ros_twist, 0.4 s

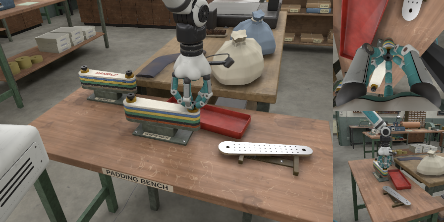R 546 -311 935, 0 0 -100, -68 74 0, 23, tips 0 -20 145, 18 -6 145, 12 16 145, -11 16 145, -19 -6 145. Base. Camera -136 -369 1333, 83 17 -53, 16 -99 -6

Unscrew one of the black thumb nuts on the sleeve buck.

twist: {linear: {x: 0.001, y: 0.002, z: 0.000}, angular: {x: 0.02, y: -0.01, z: -1.69}}
gripper: {position: 0.037}
thumb: {thumb_x: 0.000, thumb_y: -0.017, thumb_z: 0.004}
index: {index_x: 0.016, index_y: -0.005, index_z: 0.004}
middle: {middle_x: 0.008, middle_y: 0.009, middle_z: 0.003}
ring: {ring_x: -0.009, ring_y: 0.014, ring_z: 0.004}
little: {little_x: -0.013, little_y: -0.006, little_z: 0.003}
cmd_vel: {linear: {x: 0.000, y: 0.000}, angular: {z: 0.000}}
